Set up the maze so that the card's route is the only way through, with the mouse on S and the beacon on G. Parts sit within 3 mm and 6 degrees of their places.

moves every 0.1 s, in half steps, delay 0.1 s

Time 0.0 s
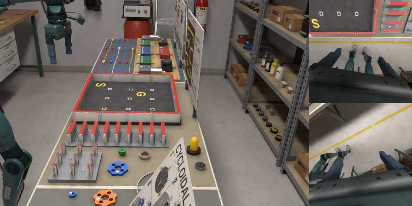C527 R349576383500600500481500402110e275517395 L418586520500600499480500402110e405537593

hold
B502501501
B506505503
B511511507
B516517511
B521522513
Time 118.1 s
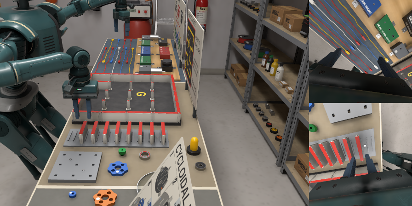C527 R443628476500600501400500497029e381574432 L457601679501600500559499420110e390571701

R502516493
R500510500
hold
hold
hold
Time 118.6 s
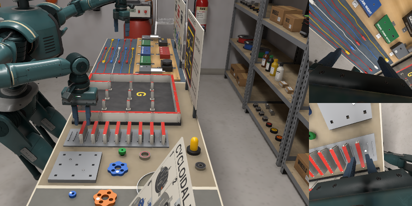C527 R444631474500600500400500497029e381574432 L457601679501600500559500420110e390571700

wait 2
R500510500
R500522500
R499530498
R500532500
R500526500
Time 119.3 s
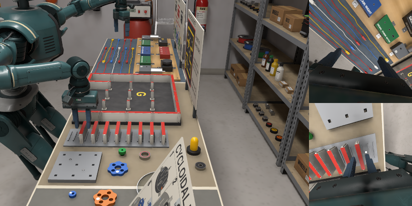C527 R443636474500600500400500497029e381575432 L457601679501600500559500420110e390571700

R500518500
R500510500
R500504500
hold
R500500500500500500471
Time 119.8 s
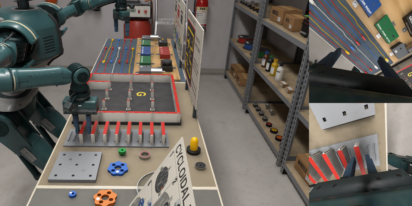C527 R443639474500600500400500497029e381575432 L457601679501600500559500420110e390571700

hold
hold
hold
hold
hold
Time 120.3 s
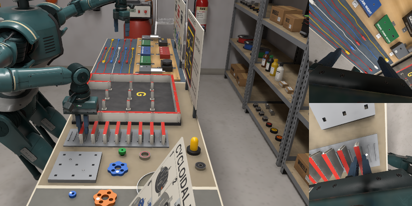C527 R444639474500600500400500497011e381575432 L457601679501600500559500420110e390571700

R500498500
R500486500
R500470500
R500448500
R499432503
R501436521
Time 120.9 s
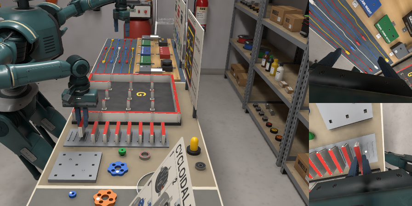C527 R444629474500600500400500497011e380574432 L457601679501600500559500420110e390571700

R507450542498498501500
R513474570496498500500
R515490592496500500500e596510518
R515498603496500501500e609508530 Le497494499
R516498605496500500500e615506540
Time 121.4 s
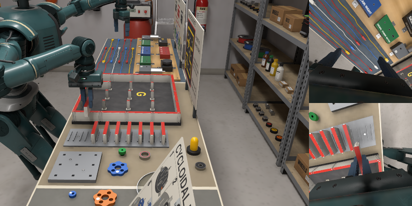C527 R447621495500600497400500497011e402576437 L457601679500600500559500420110e389570701

R516500605
R516500605497500499500
R515500603496500501500
R515500603496500500500
R513502598e581486581
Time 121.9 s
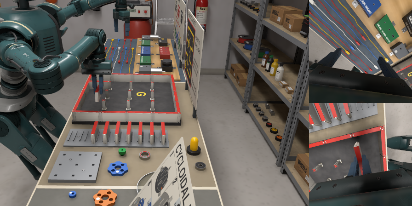C527 R451621524501600492400500497011e432578456 L457601679501600500559500420110e390571700

R512506583e561474571
R510510560500500500500
R506512538
R503514518
R502508506
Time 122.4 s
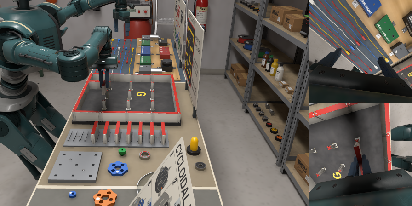C527 R453624538501600491400500497011e442576468 L457601679500600500559500420110e390571700

R500504500
R500502500
hold
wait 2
R500502500
R499506498
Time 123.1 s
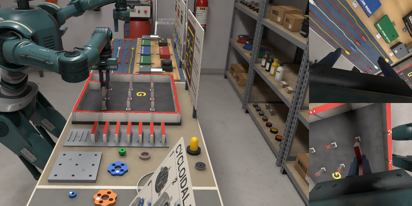C527 R453625538501600492400501497011e442576468 L457601679501600500559500420110e390571700

R499510498
R500512500
R501510502
R499508503
R499506503502500499500
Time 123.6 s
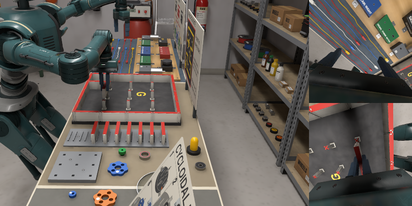C527 R453628539501600492400500497011e442578468 L457601679501600500559500420110e390571700

R501506502508500499500
R502506499511500500500
R499508498511500500500
R499510498509500501500
R499510498
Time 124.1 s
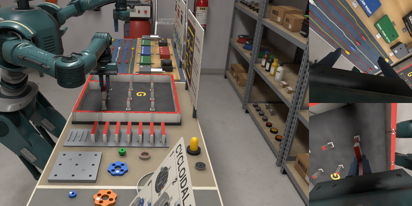C527 R453630539501600500400501497011e439580464 L457601679501600500559499420110e390571700

R501510497
R499512498
R500512500
R500510500
R500510500
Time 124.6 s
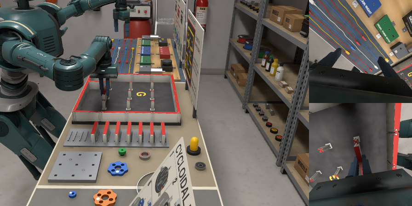C527 R453633538501600500400501497011e439581464 L457601679501600500559500420110e390571700

R500510500
R500510500
R500510500
R500510500
R500510500
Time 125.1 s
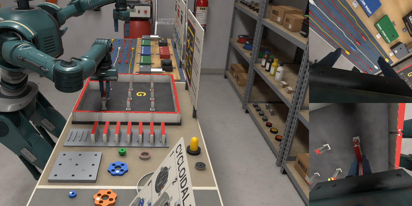C527 R453636538500600500400500497011e439583464 L457601679501600500559500420110e390571700

R500510500
R500510500
R500510500
hold
hold
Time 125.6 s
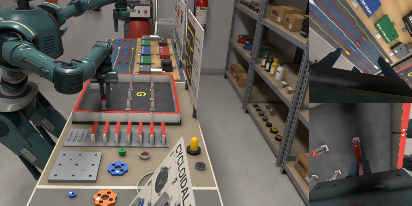C527 R453638538501600500400501497011e438584464 L457601679501600500559500420110e390571700

R500502500500500500518
hold
hold
hold
R500498500
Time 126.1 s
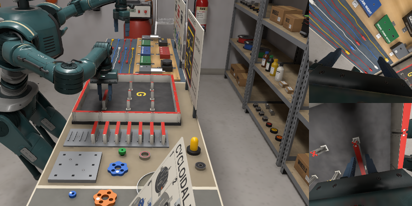C527 R453638538501600500400501497029e438584464 L457601679500600500559500420110e390571700

R500484500
R500466500
R500454496
R501450491
R500460466
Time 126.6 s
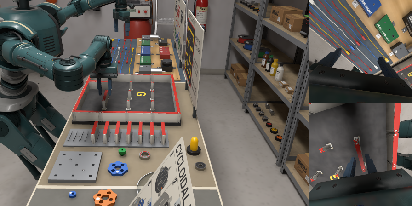C527 R453629537501600500400501497029e438580463 L457601679501600500559500420110e390571700

R500474436
R500488415
R501496406
R500500404
R501500399
